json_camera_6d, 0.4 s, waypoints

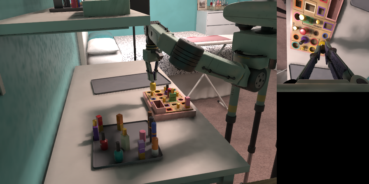R 75 -76 1169, 4 92 39, -90 20 -39, 12. Base. Camera 1344, -4 -92 -39
{"arm": {"position": [0.075, -0.076, 1.169], "rotation": [0.439, 0.333, -0.834, -0.897, 0.205, -0.391], "gripper": 0.012}, "base": [0.000, 0.000, 0.000]}

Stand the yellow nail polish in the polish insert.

{"arm": {"position": [0.101, -0.077, 1.240], "rotation": [0.438, 0.339, -0.832, -0.898, 0.206, -0.389], "gripper": 0.007}, "base": [0.000, 0.000, 0.000]}
